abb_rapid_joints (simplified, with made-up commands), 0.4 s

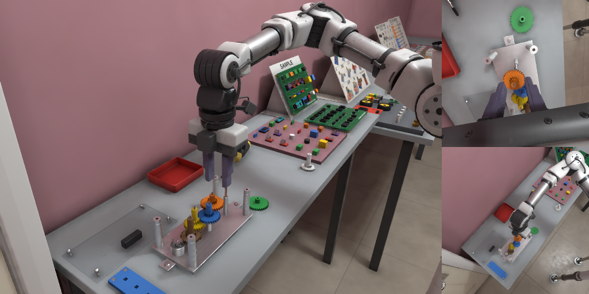R joints 5 107 -91 115 -74 82 0, 498 353 912, -1 -1 -100, -94 -33 1, 32. Torso joints 591. Base. Camera 12 692 1275, 73 -52 -44, -58 -82 1
MoveAbsJ [4.8,107.5,-91.2,115.4,-74.1,82.1,0.1], v10, fine, tool0;
g_MoveTo 31.9;
Set_torso [590.9];
Set_base [0.0,0.0,0.0];

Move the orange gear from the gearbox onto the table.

MoveAbsJ [1.8,105.0,-95.4,114.0,-78.1,79.4,1.2], v100, fine, tool0;
